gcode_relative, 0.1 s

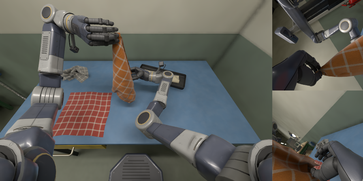R 541 58 1039, -45 89 -4, 89 45 1, 32, tips 15 24 124, 21 70 125, 4 70 125, -12 71 122, -27 73 109. L 479 76 1291, 18 -97 -14, 98 20 -9, 0, tips 16 -41 123, 20 -56 125, 4 -54 125, -12 -50 122, -28 -51 109. Base. Head 0 52. Camera 110 1 1463, 61 0 -79, 0 -100 0

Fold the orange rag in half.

T1 G91 G1 X-0.5 Y0.0 Z0.0 A0.0 B0.0 C0.0 S25.4
T1 M100 (thumb) 0.0 1.0 0.0
T1 M100 (index) 0.0 -1.1 0.0
T1 M100 (middle) 0.0 -1.9 0.0
T1 M100 (little) 0.0 0.9 0.0
